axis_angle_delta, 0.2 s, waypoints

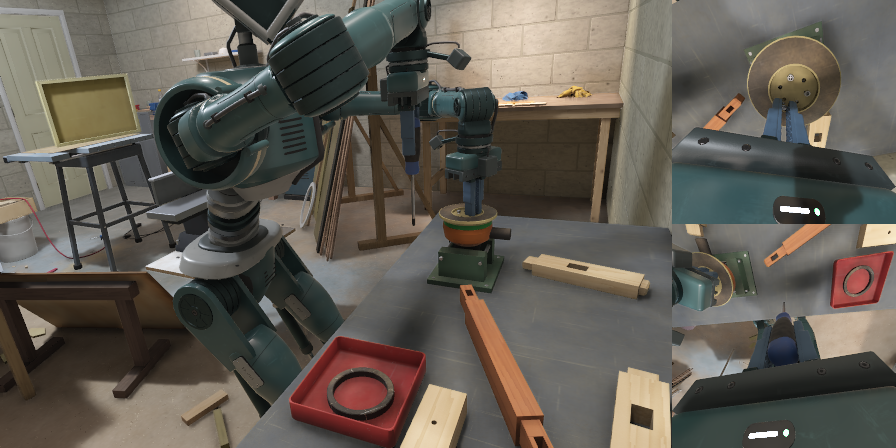R 358 -91 1080, 0 0 -100, -6 -100 0, 27. L 459 56 916, 0 1 -100, 66 75 1, 8. Base. Camera 468 -843 1227, -31 89 -34, 95 29 -10

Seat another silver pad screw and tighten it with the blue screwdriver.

right position: -0.1 0.0 0.1; gripper: 0.0
left position: 0.0 0.0 0.5; rotation: 0.03 -0.09 -1.00 7.9; gripper: 0.0
base: 0.0 0.0 0.0
